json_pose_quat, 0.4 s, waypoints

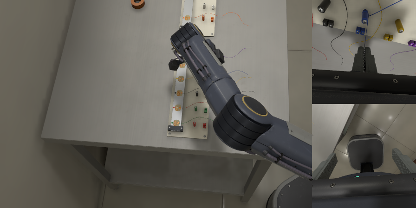R 446 -11 1065, 0 0 -100, 0 -100 0, 110. L 549 269 878, -19 -37 -91, 90 -43 -1, 1. Camera 98 609 1898, 41 -11 -90, -48 -87 -12
{"right": {"position": [0.446, -0.011, 1.065], "rotation": [0.001, 1.000, 0.000, -0.001], "gripper": 0.110}, "left": {"position": [0.549, 0.269, 0.878], "rotation": [0.109, 0.826, 0.521, -0.182], "gripper": 0.001}}

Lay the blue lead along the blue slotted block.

{"right": {"position": [0.445, -0.011, 1.065], "rotation": [0.000, 1.000, 0.000, -0.001]}, "left": {"position": [0.531, 0.279, 0.879], "rotation": [0.061, 0.917, 0.361, -0.159], "gripper": 0.005}}
